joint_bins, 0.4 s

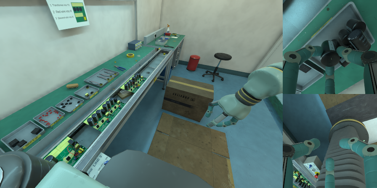R joints 119 40 -123 110 -84 70 7, 430 -153 287, 2 24 -97, -86 -50 -14, 42, tips 0 -29 146, 25 14 147, -25 15 147. L joints 94 137 -95 88 -134 104 84, -91 744 184, -7 11 -99, -96 26 10, 29, tips 0 22 146, 19 -11 146, -20 -11 146. Torso joints 356. Base. Head 22 42. Camera 57 34 674, 71 28 -65, 38 -93 1

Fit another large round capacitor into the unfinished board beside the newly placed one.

117 140 139 122 143 117 134 75 128 128 128 128 128 128 128 128 128 115 132 150 175 125 155 155 25 128 128 128 128 128 128 128 128 128 128 128 128 128 128 128
